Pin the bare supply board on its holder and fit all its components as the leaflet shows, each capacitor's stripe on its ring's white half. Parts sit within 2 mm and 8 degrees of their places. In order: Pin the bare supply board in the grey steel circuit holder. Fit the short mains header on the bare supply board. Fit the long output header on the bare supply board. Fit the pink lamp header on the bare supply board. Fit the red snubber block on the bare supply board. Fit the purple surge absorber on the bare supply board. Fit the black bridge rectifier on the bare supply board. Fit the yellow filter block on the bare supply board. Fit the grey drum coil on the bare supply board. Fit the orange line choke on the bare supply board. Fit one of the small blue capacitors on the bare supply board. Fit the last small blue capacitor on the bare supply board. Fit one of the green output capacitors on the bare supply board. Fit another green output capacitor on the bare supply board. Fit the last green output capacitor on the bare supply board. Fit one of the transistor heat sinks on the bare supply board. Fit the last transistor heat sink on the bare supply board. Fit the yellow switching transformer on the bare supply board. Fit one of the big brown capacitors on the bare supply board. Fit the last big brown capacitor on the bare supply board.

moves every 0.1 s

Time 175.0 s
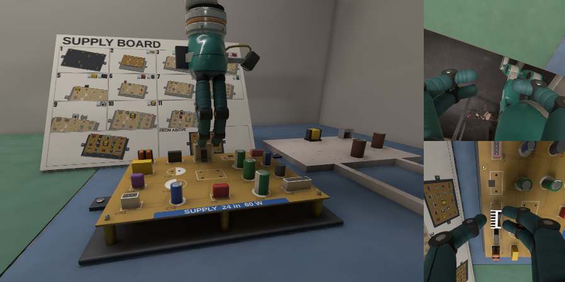C515 R500515325500600500525500403022t500480646i512519647m488519647e573447311 L412484251500600500589500546043t500531630i512471630m488471631e377427185 E489515

R539492522
R546498526500501500500
R549500528
R550501528
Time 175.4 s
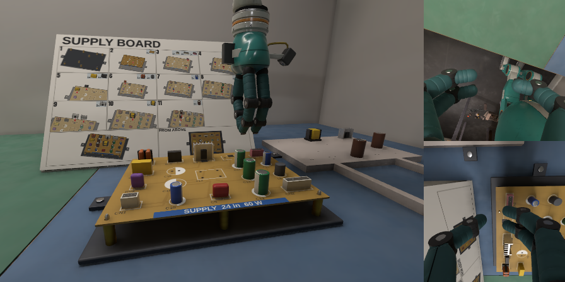C515 R519513336500600500524500403022t500480646i512519647m488519647e588447306 L412484251500600500589500546043t500531630i512471630m488471631e377427184 E489515

R549501527
R549501527500501499500e523499488
R549501527
R549501527
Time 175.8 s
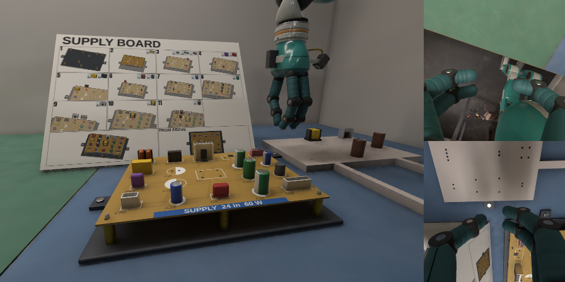C515 R540513348500600500523500403022t500480646i512519647m488519647e599448301 L412484251500600500589500546043t500531630i512471630m488471631e377427184 E489515

R549501527500501500500
R549501527
R549501528
R549501527501501500500
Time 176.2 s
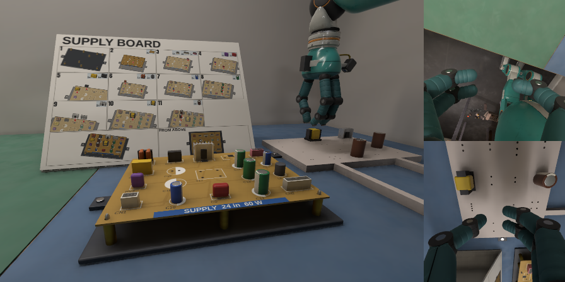C515 R562514360500600499522499402022t500480646i512519647m488519647e604450298 L412484251500600500589500546043t500531630i512471630m488471631e377427184 E489515

R548501527
R549502527
R547502526500501499500
R544503525
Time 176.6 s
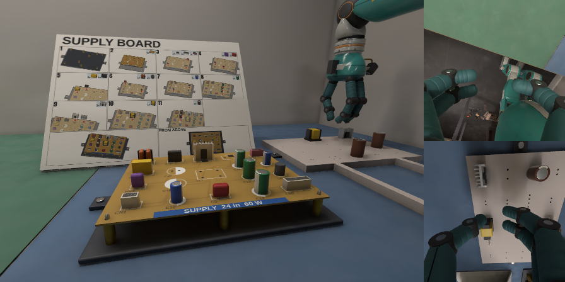C515 R584514372499600500521500402022t500480646i512519647m488519647e602453300 L412484251500600500589500546043t500531630i512471630m488471631e377427185 E489515

R534506520
R520511512
R509511506
R503505502
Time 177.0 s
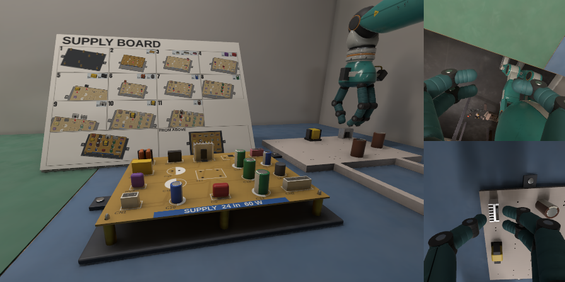C515 R594518378500600500520500402022t500480646i512519647m488519647e597458304 L412484251500600500589500546043t500531630i512471630m488471631e377427185 E489515

hold
hold
R500505500
R500510501
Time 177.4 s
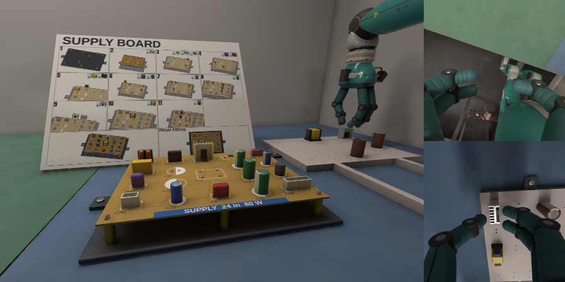C515 R594519379500600500520500402022t500480646i512519647m488519647e597458304 L412484251500600500589500546043t500531630i512471630m488471631e377427185 E489515

R499512501
R499511500
R500507500
hold
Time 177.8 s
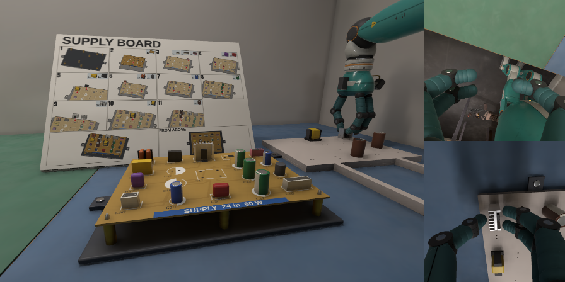C515 R594523379500600500520500402022t500480646i512519647m488519647e597460304 L412484251500600500589500546043t500531630i512471630m488471631e377427185 E489515

hold
Rt500505500i500495500m500495500
Rt500506500i500494500m500494500
Rt500506500
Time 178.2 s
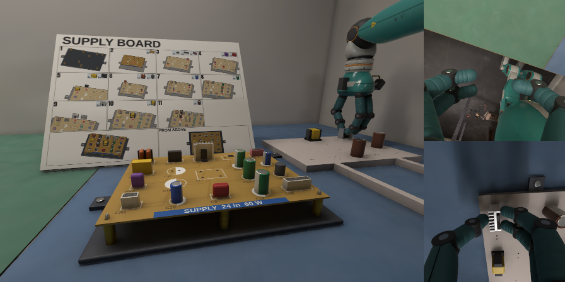C515 R594523379500600500520500402014t500484646i512516647m488515647e597460304 L412484251500600500589500546043t500531630i512471630m488471631e377427185 E489515

Rt500506500i500494500m500494500
Rt500504499i500497499m500497499
Rt500508496i500494497m500494497
Rt500512494i500491496m500491496
Rt500513494i500490496m500491496
